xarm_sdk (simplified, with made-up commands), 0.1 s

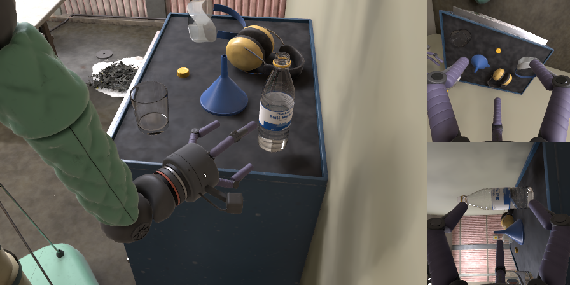R 536 -472 92, 99 11 0, 5 -50 -87, 102. L 566 -80 377, 0 0 -100, 0 100 0, 102. Camera 193 -855 563, 43 59 -68, 80 -60 -1
right.set_servo_cartesian([536.4, -471.8, 91.6, -90.3, -30.0, -83.5])
right.set_gripper_position(849)
left.set_servo_cartesian([565.7, -80.1, 377.3, 179.9, -0.1, 180.0])
left.set_gripper_position(850)

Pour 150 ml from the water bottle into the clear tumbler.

right.set_servo_cartesian([553.5, -470.6, 87.0, -90.3, -30.0, -83.5])
right.set_gripper_position(850)
left.set_servo_cartesian([565.6, -80.1, 377.3, 180.0, -0.1, 180.0])
